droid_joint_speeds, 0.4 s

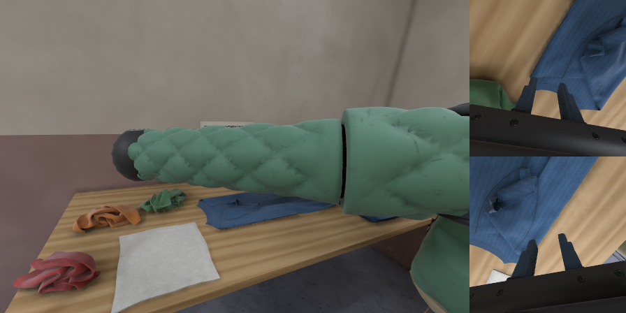R joints 73 11 -82 95 73 -100 126, 704 165 156, 0 -8 -100, -70 -71 6, 35. L joints 78 44 -86 75 96 -79 -40, 922 318 127, -6 -23 -97, -93 -34 13, 34. Torso joints 733. Base. Camera 9 594 531, 87 -40 -28, -40 -91 7

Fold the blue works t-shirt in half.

[-0.05, -0.26, -0.04, -0.24, -0.10, -0.02, 0.66, 0.68, -0.08, 0.03, 0.05, -0.02, 0.02, 0.11, -0.38, 0.69, 0.000, 0.000, 0.000, 0.000]
